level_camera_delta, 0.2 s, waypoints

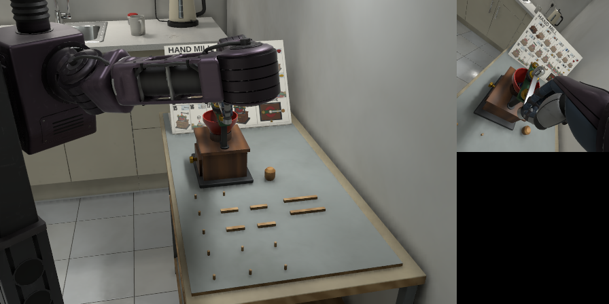R -3 422 1017, 0 100 0, -2 0 100, 0, tips 13 32 103, 20 44 105, 6 43 105, -9 35 48, -18 34 43. Base. Camera 656, 0 46 89, 100 0 0

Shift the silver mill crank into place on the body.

R506500501500500500501t500504499i499495499m499497499r500500500l500500500 B500500500
